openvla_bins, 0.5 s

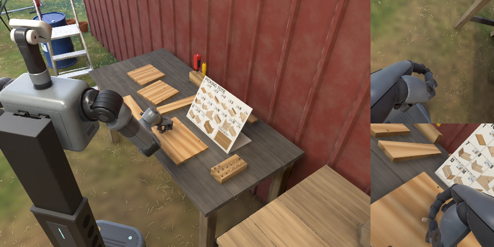R -122 47 1820, 2 75 66, 72 -47 52, 0, tips 17 36 107, 24 53 109, 6 45 65, -13 42 58. L -681 42 1747, 85 37 37, 50 -36 -79, 0, tips 35 -78 94, 29 -109 121, 6 -41 65, -13 -37 60. Base. Camera 2048, -1 -76 -66

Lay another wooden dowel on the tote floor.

145 127 131 130 183 176 0 128 128 128 128 128 128 128 128 128 128 128 128 128 128 128 128 128 128 0 128 128 128 128 128 128 128 128 128 128 128 128 128 128 128
